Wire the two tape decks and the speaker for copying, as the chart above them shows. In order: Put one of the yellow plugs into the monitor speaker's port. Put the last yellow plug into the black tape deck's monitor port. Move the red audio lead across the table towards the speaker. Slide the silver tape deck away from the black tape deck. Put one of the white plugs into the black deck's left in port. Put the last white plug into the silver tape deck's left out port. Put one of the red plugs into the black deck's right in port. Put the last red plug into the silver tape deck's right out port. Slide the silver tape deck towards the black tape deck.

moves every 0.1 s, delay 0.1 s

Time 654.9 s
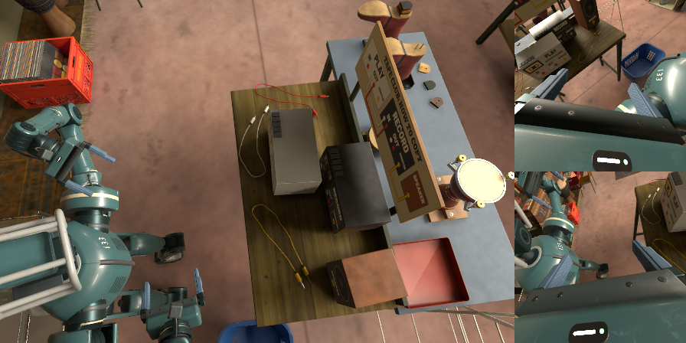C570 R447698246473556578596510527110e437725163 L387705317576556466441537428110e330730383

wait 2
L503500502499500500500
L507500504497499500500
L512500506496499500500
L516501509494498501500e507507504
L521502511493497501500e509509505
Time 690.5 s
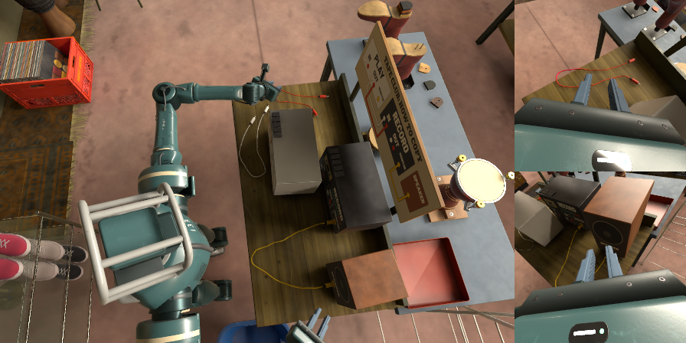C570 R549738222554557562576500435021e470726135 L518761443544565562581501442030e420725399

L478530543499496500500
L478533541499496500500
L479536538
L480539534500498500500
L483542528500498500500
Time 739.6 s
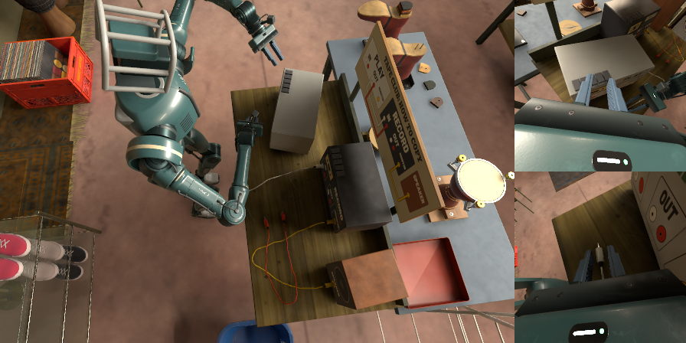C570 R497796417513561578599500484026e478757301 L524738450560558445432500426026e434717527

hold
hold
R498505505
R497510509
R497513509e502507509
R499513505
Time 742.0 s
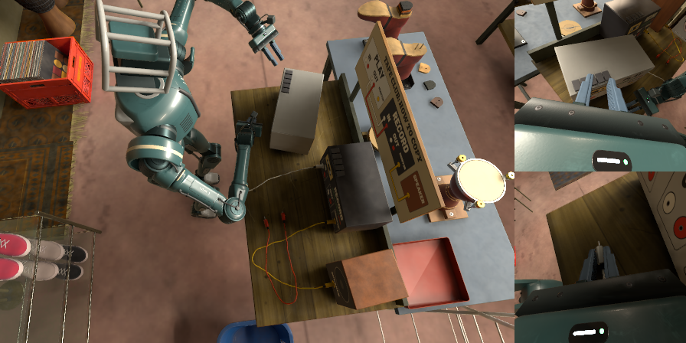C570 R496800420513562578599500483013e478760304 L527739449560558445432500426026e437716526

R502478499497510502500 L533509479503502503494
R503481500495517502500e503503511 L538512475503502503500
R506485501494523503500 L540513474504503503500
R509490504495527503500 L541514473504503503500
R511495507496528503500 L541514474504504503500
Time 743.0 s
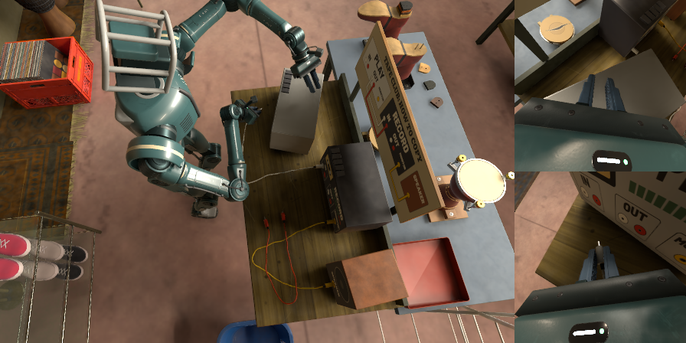C570 R505790425556571542558501419013e481769332 L566751423544572447423501437020e482708493

R512501506501528498500e513479537 L532515477504507503500
R512502504501528497500e513475537 L519521485504506503500
R512502503500528496500e509477537 L507523494503505502500
R512504501500527496500e504480537 L500522500
R511504499500527495500e501482535 L498518502
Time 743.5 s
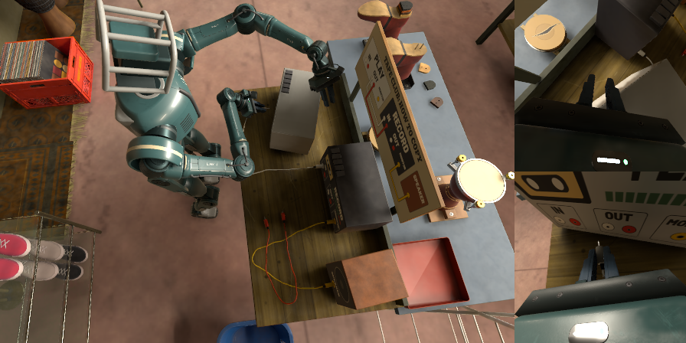C570 R511791427574567509512500401013e486758351 L576760415534578447416500446020e491715478

R510504497500524495500e499484531 L497513502
R508504497499519496500e498487525 L496509502
R505502498499511498500
L498502500
hold
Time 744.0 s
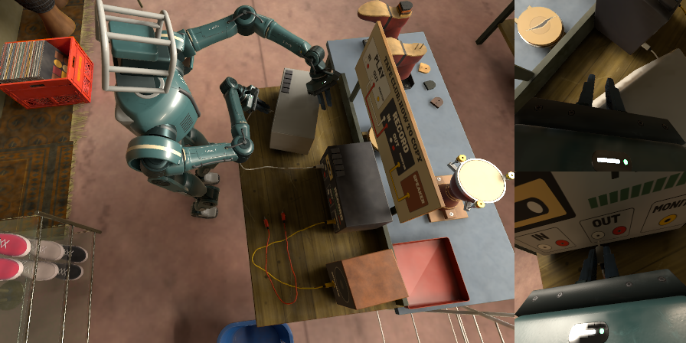C570 R515792426577562483479500402013e485753362 L575765416535578447416500445020e490717480

hold
hold
R505501498
R509501497500501499500e503493498
R509501497e504490499
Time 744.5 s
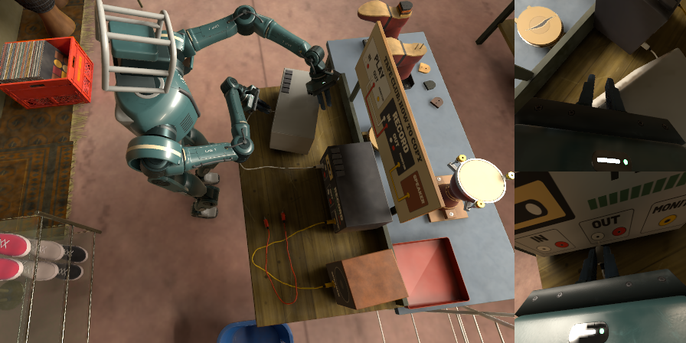C570 R517792425577561483479500402013e486752361 L575765415535578447416500445020e490717480

R506500499e504490500
R505500499e503492500
R507501499e503492499
R507502498
hold
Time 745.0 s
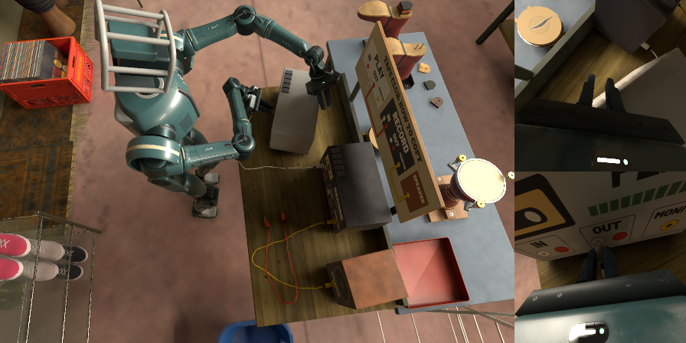C570 R518792425577561483479500402013e487748362 L575765415535578447416501445020e490717480

hold
R501502499
R497502500e501495502
R494502500
hold
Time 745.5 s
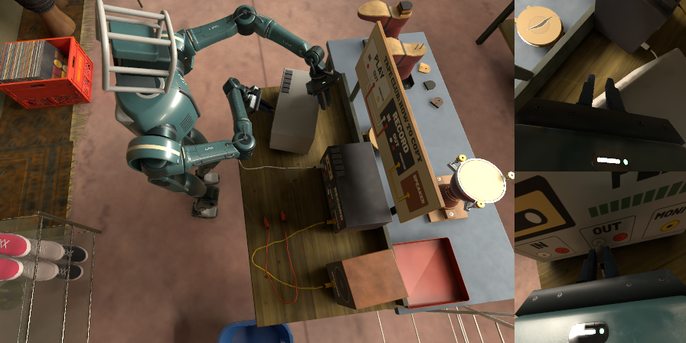C570 R518792425578560483478500402013e488746362 L575765415534578447416500446020e490717480

R498501500
hold
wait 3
R500499501
R501498501e501493502
R503498501e502489502
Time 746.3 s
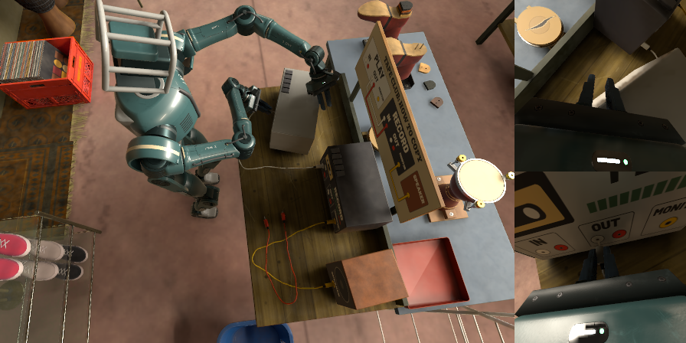C570 R517792425577561483478500402013e488746362 L575765415535578447416500445020e490717480

R505500500e502490501
R506501499e502492501
R506500499e502491501
R506500499
R504501499
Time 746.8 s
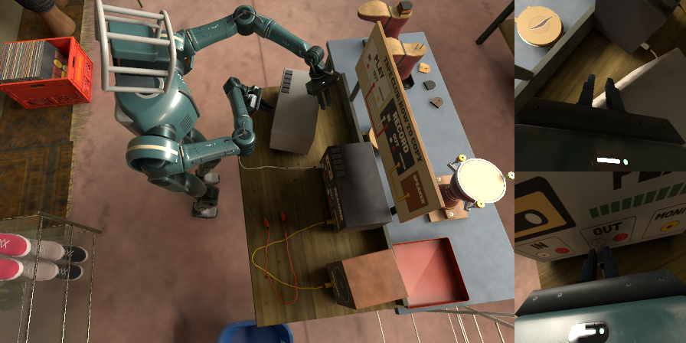C570 R519792425577561483478500402013e489741363 L575765415535578447416500445020e490717480

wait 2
R505501499
R506501499e502492499
hold
R505501499500500500500
R505501499
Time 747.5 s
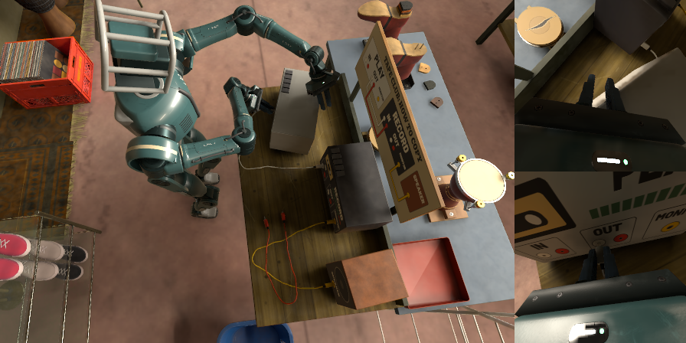C570 R519792425577561483478500402013e489739363 L575765415535578447416500445020e490717480

hold
hold
R506501499
R507501499
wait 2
R505501499
hold
